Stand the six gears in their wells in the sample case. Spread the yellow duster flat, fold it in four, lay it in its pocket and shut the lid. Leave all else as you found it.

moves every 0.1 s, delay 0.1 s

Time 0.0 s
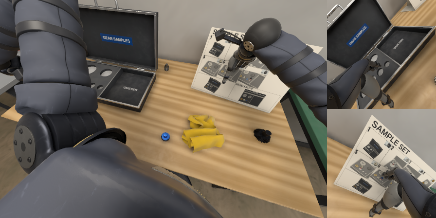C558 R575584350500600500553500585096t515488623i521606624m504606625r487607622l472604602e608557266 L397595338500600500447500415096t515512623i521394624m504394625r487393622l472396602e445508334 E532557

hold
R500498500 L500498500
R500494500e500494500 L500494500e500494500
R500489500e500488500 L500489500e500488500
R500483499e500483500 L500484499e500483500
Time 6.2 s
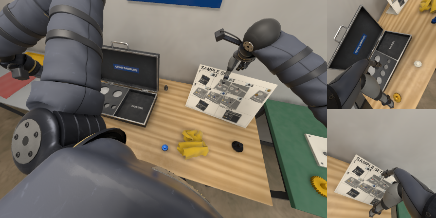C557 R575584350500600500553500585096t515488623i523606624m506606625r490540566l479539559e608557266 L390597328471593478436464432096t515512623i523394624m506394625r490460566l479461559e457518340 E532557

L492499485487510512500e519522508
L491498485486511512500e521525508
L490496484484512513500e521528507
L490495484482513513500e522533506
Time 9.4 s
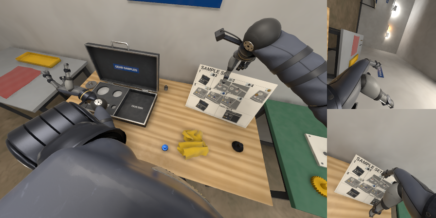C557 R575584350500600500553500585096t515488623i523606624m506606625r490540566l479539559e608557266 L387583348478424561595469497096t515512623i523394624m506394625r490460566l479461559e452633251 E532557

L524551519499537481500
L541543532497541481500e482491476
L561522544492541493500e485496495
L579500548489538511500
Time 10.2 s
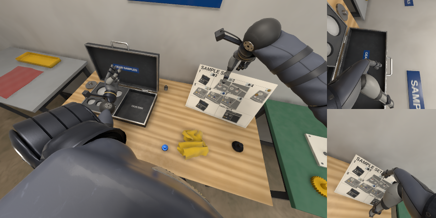C558 R575584350500600500553500585096t515488623i523606624m506606625r490540566l479539559e608557266 L442596376557453568560468427096t515512623i523394624m506394625r490460566l479461559e438630247 E532557

L575500500500525544500e480497526
L565507494502523544500e480496526
L554512490503521543500e481496526
L544515487504520541500e482495525
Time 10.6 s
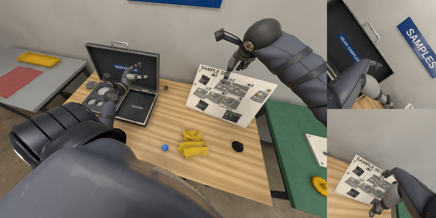C558 R575584350500600500553500585096t515488623i523606624m506606625r490540566l479539559e608557266 L475601374592504540540500408096t515512623i523394624m506394625r490460566l479461559e430629257 E532557

L533518485504519539500e484494523
L524520485504518537500e485493522
L516520485504516534500e486492520
L508520486504515532500e487493518
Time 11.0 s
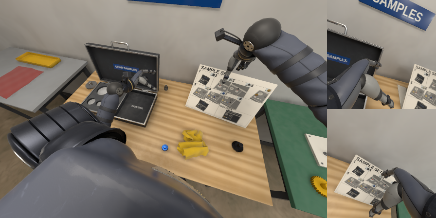C557 R575584350500600500553500585096t515488623i523606624m506606625r490540566l479539559e608557266 L488612367582554516507519402096t515512623i523394624m506394625r490460566l479461559e423627267 E532557

L503519487504514530500e488493518
L498517488503512528500e489493517
L494515489502511526500e491492515
L492513491502510524500e492492514
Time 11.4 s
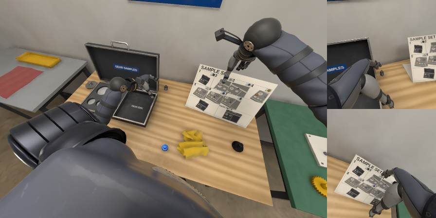C558 R575584350500600500553500585096t515488623i523606624m506606625r490540566l479539559e608557266 L488621360553585506479520404096t515512623i523394624m506394625r490460566l479461559e418623274 E532557

L491510492502509521500e492493513
L490508493502508519500e493494511
L490507494501507517500e494494510
L490505495501506515500e495495509
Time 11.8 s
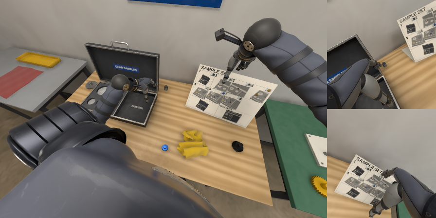C558 R575584350500600500553500585096t515488623i523606624m506606625r490540566l479539559e608557266 L482627357522598503459512409096t515512623i523394624m506394625r490460566l479461559e414620280 E532557

L490504496501505513500e496495507
L492503497500503510500e497496506
L494501498500503508500e498497505
L495501498500502506500
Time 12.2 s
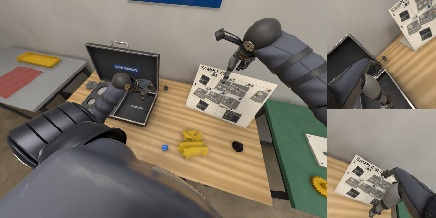C557 R575584350500600500553500585096t515488623i523606624m506606625r490540566l479539559e608557266 L478628355507600503453506412096t515512623i523394624m506394625r490460566l479461559e412618282 E532557

L497501499500501504500
hold
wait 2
R498501500500500501500
R494503500501499505500
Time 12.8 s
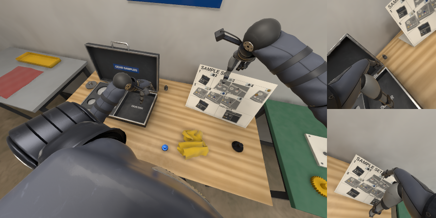C558 R575584350500600500553500585096t515488623i523606624m506606625r490540566l479539559e608557266 L477629355502600503452504413096t515512623i523394624m506394625r490460566l479461559e412618284 E532557

R488505500501499509500
R481507500502499514500e502509497
R473508500502498519500e503513495
R468508498502499524500e503517494
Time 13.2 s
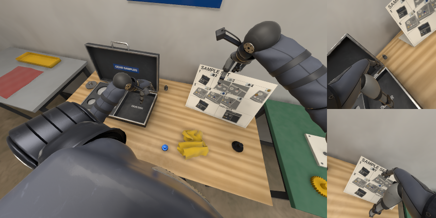C558 R569586351487599502551505586096t515488623i523606624m506606625r490540566l479539559e609560265 L477629355502600503452504413096t515512623i523394624m506394625r490460566l479461559e412618284 E532557

R463505497503500530500e504520492
R459499495502500535500e503524491
R458492493501501540500e502527490
R459483492500503544500e503529486
